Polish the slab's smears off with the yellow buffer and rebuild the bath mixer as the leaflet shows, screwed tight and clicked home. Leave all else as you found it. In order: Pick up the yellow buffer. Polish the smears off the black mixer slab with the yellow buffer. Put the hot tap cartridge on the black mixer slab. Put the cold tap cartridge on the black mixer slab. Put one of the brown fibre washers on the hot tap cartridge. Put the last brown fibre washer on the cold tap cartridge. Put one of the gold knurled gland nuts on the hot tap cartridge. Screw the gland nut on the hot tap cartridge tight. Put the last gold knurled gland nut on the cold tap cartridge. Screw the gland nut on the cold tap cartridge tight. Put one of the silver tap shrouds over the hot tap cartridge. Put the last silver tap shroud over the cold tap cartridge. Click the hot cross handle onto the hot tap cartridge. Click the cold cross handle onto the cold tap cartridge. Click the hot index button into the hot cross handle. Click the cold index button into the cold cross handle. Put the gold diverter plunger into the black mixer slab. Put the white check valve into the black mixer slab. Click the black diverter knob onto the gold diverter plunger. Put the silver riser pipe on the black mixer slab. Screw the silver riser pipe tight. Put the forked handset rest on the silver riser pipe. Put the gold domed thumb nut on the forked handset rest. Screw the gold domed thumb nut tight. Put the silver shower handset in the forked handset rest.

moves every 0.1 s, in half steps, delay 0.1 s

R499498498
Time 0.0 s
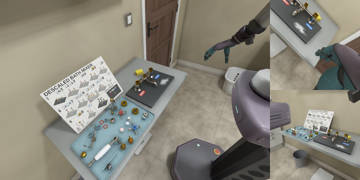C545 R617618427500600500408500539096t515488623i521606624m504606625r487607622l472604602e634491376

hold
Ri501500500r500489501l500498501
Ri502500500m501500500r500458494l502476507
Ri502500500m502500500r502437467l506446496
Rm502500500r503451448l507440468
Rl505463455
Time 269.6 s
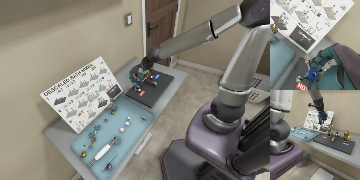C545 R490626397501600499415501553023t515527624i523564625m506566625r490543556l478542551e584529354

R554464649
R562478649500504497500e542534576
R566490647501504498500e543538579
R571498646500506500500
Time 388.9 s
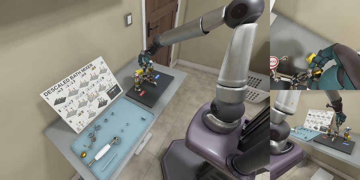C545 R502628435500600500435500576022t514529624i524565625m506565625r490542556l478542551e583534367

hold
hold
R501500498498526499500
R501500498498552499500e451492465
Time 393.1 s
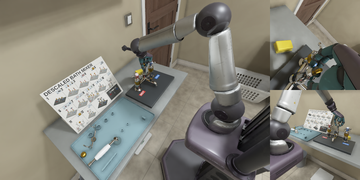C545 R502628435500600500539500592030t512525624i525571625m506569625r490542556l478542551e559537362

hold
R503498500500480500500t501499500r500499502l500499501
R503500500500442500500t502499500i499500500m500501500r500499504l500498504
R504500501500410500500t502499501i499501500l500499503
R504498498500390500500t502499501r500499506l501499505
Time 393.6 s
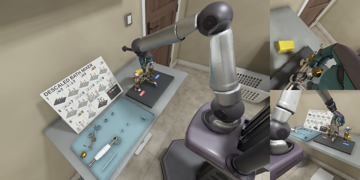C545 R502628435500600500529500596031t512523624i525569625m506570625r490541558l478541552e561536361

R504498498500388500500t502504500i500496500m500495500r500499507l501499506
R503498500500392503500t501506500r500499505e579492518
R503498500500404503500i500498500m501500500
R503496500502436504500t500504500i499501500m500502500
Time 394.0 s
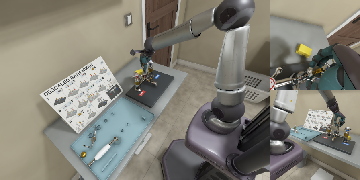C545 R502628435501600499467501594027t515526624i524569626m506568626r490540566l479539559e573533360

Rt500501500
R500496500502488501500t501511497i499492498m500492498r500500499l500500499
R500498500t502521493i499487497m500487496r500500497l501500497
Rt502521493
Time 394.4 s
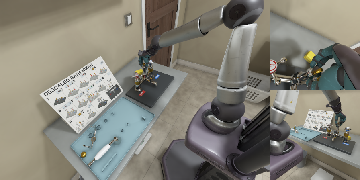C545 R502628435500600500442500581025t515529624i523569625m506568625r490540566l479539560e580533364

Rt502521493r500500497l501501497
Rr500500497l501500497
R501500498500518500500t502521493r500500497l500500498
R501500498500542500500r500500497l500500498
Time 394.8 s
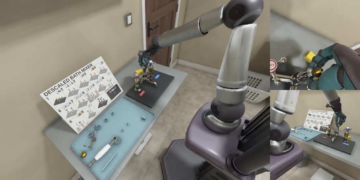C545 R502628435500600500441500581023t515529624i524567625m506567625r490540562l479540556e580533364

R501498498500564500500
R501498498500576500500t504524492i498489497m499488496r500501497l500501498e444500474
R503498500500564500500t507527490i498487496m499486494l500501498
R504498501503540500500t510529488i497487495m499484493
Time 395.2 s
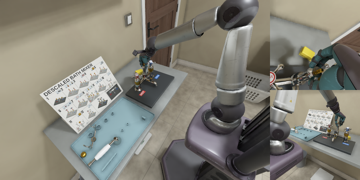C545 R502628435500600500467500595022t510530624i524566625m507568625r490540559l479540553e572533360

Rt513529488i497488496m499483493r500501499l500501499
Rt515529488l500501499
R507496501500504500500r499501499
Rt517529488i497488496r499501499
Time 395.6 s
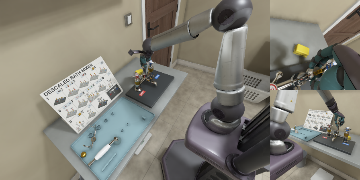C545 R501628435500600501483499599020t507531623i525564625m507568625r490541557l478541552e569533359

hold
R506498502498502499500t513521493i497491497m499487495
R506498502498496499500t504506499i499497499m500496499
R504498501500492500500t500499500i500501500m500501500
R504498501500492500500t500497500i500503500m500503500
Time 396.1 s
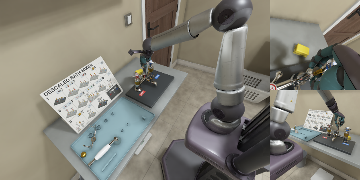C545 R502628435500600500482500598022t507530623i525565625m507568626r490542556l478542551e569533359

Rt500494500i500505500m500505500r500499501l500500501
R503498500t504492500i499507500m500505500r500500502l500500503
Rt506494501m500501500r500499506l500499504
Rt505498501i499501501l501498505
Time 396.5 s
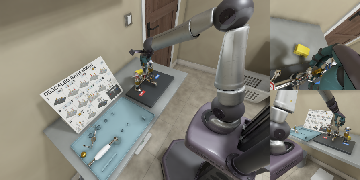C545 R502628435500600500480500598035t510523624i525572625m507573626r490541558l478541553e570533359

Rt503500501r500500503l501499503
Rt502501500r500500502
Rr500500502l500500502
Rt501500500r500500502
Rr500500502
Rr500500502
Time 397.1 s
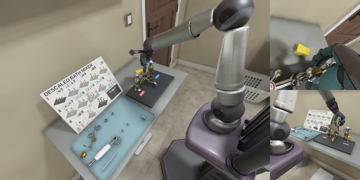C545 R502628435500600500480500598035t515522624i524572626m507572626r490541565l478540559e570533359

Rl501499501
R501498498
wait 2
R501482498
R501458498
R503438500
R503432500
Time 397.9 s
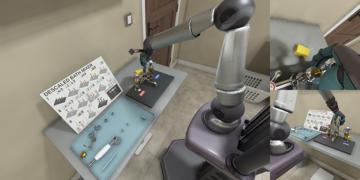C545 R502625435500600500480500598035t515522624i524572626m507572626r490541566l479539559e571532358

R503446500
hold
hold
hold
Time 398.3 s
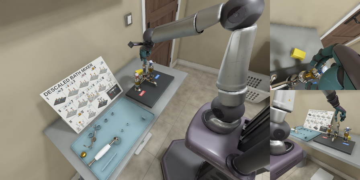C545 R502616435500600500480500598035t515522624i524572626m507572626r490541566l479539559e573531355

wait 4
R502498501
hold
hold
hold
R503498500
Rt500496501i499506501m499495497
Rt500485502i496517502m498482485
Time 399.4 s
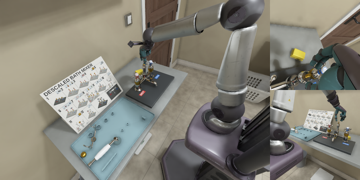C545 R502616435500600500480500598035t515522624i524572626m507572626r490541566l479539559e573531355

Rt500474500i494527499m499472465
Rt501472497i493526496m500480462
Ri495516496m501492468
Rm501498486
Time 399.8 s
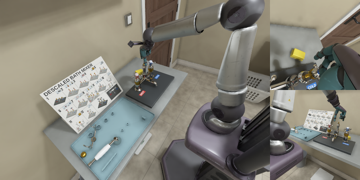C545 R502616435500600500480500598059t515497625i518599626m505545592r490541566l479539559e573531355

Rm501499494
Rm500500497
hold
R501500496500498500500t500508502i500493502
R487506477500488500500t500516500i500482497m500500499
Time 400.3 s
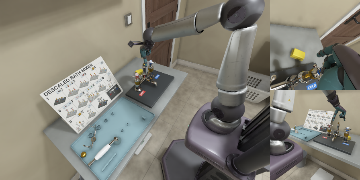C545 R502616435500600500480500598071t515488623i516605624m506544575r490541566l479539559e573531355

R470514451500474500500t500517497
R447522418500458500500t500512492i500487489
R433530394500446500500t500512485i500488485
R421534380500440500500t501511486i501489488
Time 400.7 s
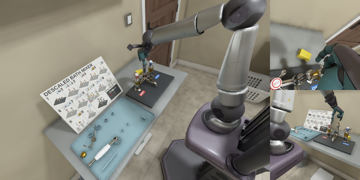C545 R497618429500600500468500595043t516507620i516585619m506544574r490541566l479539559e574531354

R419536376499436502500t500506496i499500500e498502506
R417536375499436502500t500507498i501496499m500500498r500500498l500500499e493504515
R419536376499434502500t500502498i500498498m501500500r500499500l501500500e487508523
R418536373500434500500t500500497i501499497m500500501l500500501e480512530
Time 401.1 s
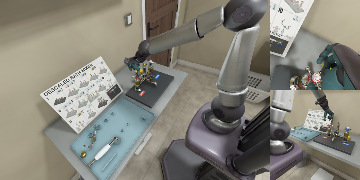C545 R483624408500600500436500577028t516518610i516577611m506544574r490541565l479539559e573531354

R417536372500434500500t500500498i500500499m500500501r500500501l500500501
R418536373499436502500
R417536375499436502500
R417536375499436502500
